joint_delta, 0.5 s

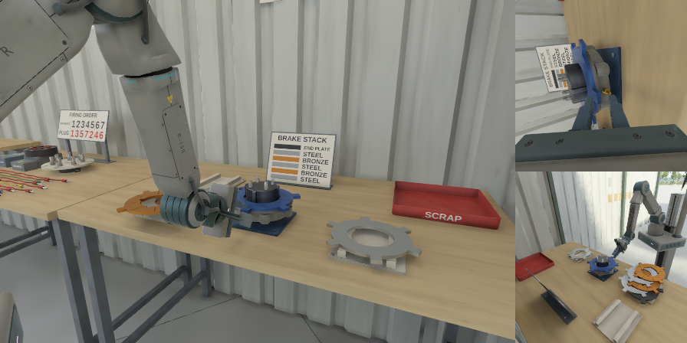R joints -17 42 6 123 -8 -50 88, 611 259 77, 78 46 -42, -37 -20 -91, 24. Torso joints 511. Base. Camera 260 -327 370, 55 79 -27, 82 -57 -2

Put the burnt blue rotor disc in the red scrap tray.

R497510503465505524499500 B500500500
